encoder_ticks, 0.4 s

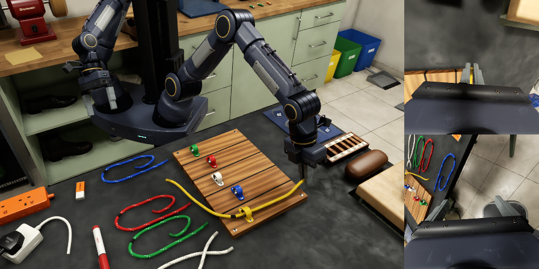R joints 50 -47 73 137 60 44 169, 291 -3 956, 44 39 -80, -1 -90 -44, 110. L joints 58 20 3 75 -17 53 -90, 324 692 904, 12 25 -96, 62 74 27, 6. Torso joints 417. Camera 979 638 1558, -72 -28 -64, -36 93 -1
2618,1510,2877,3606,2733,2553,3975,110,2711,2277,2081,2898,1854,2654,1023,6,417

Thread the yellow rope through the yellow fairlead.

2617,1509,2877,3606,2733,2553,3975,110,2802,2276,2074,2903,1894,2586,919,0,417
